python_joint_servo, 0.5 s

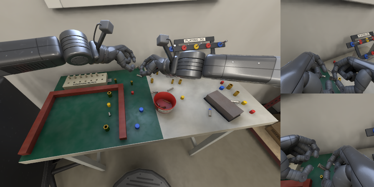R joints 113 32 -102 110 51 -36 121, 540 63 104, 1 77 -64, 100 -1 0, 0, tips 18 36 106, 19 54 108, 7 45 63, -10 43 56, -22 42 50. L joints 121 53 -104 116 71 -38 94, 541 83 132, 7 -67 -74, -100 -4 -5, 11, tips 17 -28 106, 17 -65 108, 6 -43 74, -10 -40 66, -22 -39 60. Torso joints 179. Base. Camera 162 11 405, 64 9 -76, 12 -99 -2
right.servo_j([1.968, 0.564, -1.783, 1.916, 0.888, -0.632, 2.120])
right.gripper.move(0.000)
right.move_thumb(0.018, 0.036, 0.106)
right.move_index(0.019, 0.054, 0.108)
right.move_middle(0.007, 0.045, 0.063)
right.move_ring(-0.010, 0.043, 0.056)
right.move_little(-0.022, 0.042, 0.050)
left.servo_j([2.116, 0.927, -1.823, 2.025, 1.231, -0.658, 1.637])
left.gripper.move(0.011)
left.move_thumb(0.017, -0.028, 0.106)
left.move_index(0.017, -0.065, 0.108)
left.move_middle(0.006, -0.043, 0.074)
left.move_ring(-0.010, -0.040, 0.066)
left.move_little(-0.022, -0.039, 0.060)
torso.move(0.179)
base.move(0.000, 0.000, 0.000)

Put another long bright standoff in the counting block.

right.move_thumb(0.018, 0.041, 0.103)
right.move_index(0.020, 0.049, 0.105)
right.move_ring(-0.010, 0.044, 0.056)
left.servo_j([2.077, 0.890, -1.821, 2.026, 1.158, -0.658, 1.695])
left.gripper.move(0.003)
left.move_thumb(0.017, -0.033, 0.106)
left.move_index(0.018, -0.058, 0.108)
left.move_little(-0.021, -0.040, 0.059)
